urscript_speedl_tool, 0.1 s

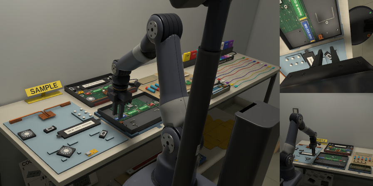R -23 716 1232, 0 100 0, 72 0 -69, 27. Base. Camera 809, 5 44 90, 99 -10 0

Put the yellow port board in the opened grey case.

speedl(in_tool([-0.265, 0.084, -0.003, -0.02, -0.02, -0.09]), a=5)
rq_move(172)
set_base([0.000, 0.000, 0.00])
